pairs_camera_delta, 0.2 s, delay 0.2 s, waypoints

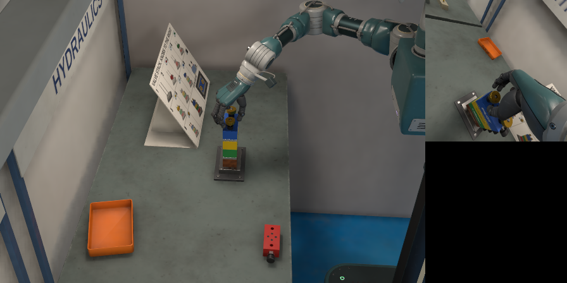R 56 -66 1839, 1 77 64, -90 28 -32, 44, tips 15 17 124, 24 76 125, 6 76 125, -10 40 66, -21 39 59. Base. Camera 1334, -1 -77 -64

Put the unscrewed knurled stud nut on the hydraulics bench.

position x=-1 y=+1 z=+0 rotation rx=+0.1 ry=+0.0 rz=+0.0 grip=-10 thumb thumb_x=+0 thumb_y=+5 thumb_z=+0 index index_x=+0 index_y=-5 index_z=+0 middle middle_x=+0 middle_y=-5 middle_z=+0 ring ring_x=+0 ring_y=+0 ring_z=-1 little little_x=+0 little_y=+0 little_z=+0 | base forward=+0 left=+0 turn_left=+0.0
